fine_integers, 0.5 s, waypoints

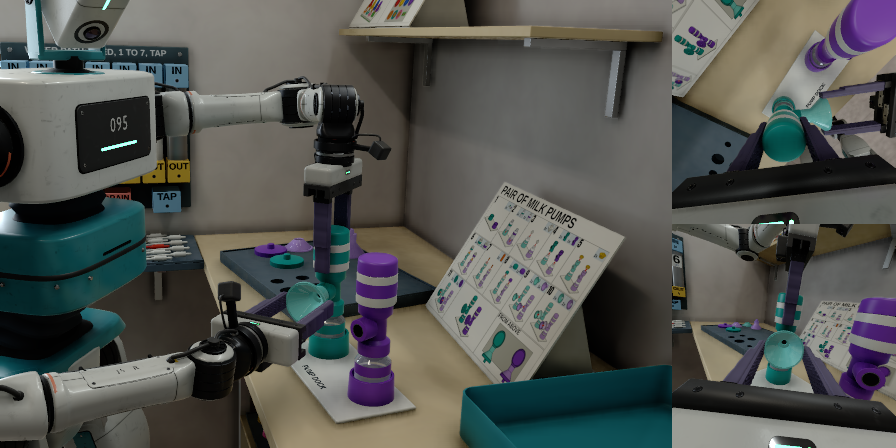R 421 67 123, 19 98 1, 98 -19 1, 69. L 440 158 173, 0 0 -100, -19 -98 0, 60. Base. Camera 714 -959 529, -23 94 -25, 97 24 3
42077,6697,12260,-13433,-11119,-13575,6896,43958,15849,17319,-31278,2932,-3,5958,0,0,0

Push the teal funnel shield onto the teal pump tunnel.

42258,7500,12217,-13415,-11122,-13547,6030,43774,15207,16122,-31658,2995,43,4667,0,0,0
